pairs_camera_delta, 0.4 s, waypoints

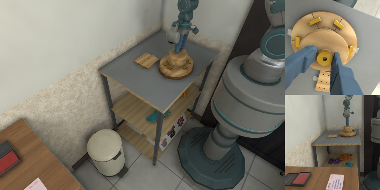R 204 -261 992, -6 71 70, -64 51 -57, 35. Base. Camera 705, 0 -67 -75

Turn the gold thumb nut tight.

position x=+15 y=+2 z=-2 rotation rx=-0.3 ry=-37.5 rz=-42.1 | base forward=+0 left=+0 turn_left=+0.0
